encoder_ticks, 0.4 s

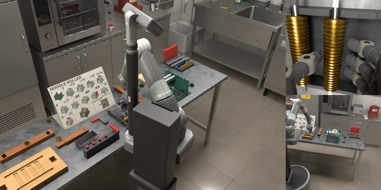R joints -74 39 -9 110 -7 48 -31, 255 419 892, -4 -17 -98, 18 97 -18, 42, tips 0 -34 176, 30 32 178, 0 32 178, -30 32 178. Torso joints 815. Base. Camera -876 -477 2115, 66 47 -59, 58 -81 1
1208,2489,1943,3303,1970,2597,1698,42,0,-34,176,30,32,178,0,32,178,-30,32,178,815,0,0,2048

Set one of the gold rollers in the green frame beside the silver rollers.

1210,2489,1946,3304,1969,2594,1701,33,0,-27,176,30,24,178,0,24,178,-30,24,178,815,0,0,2048
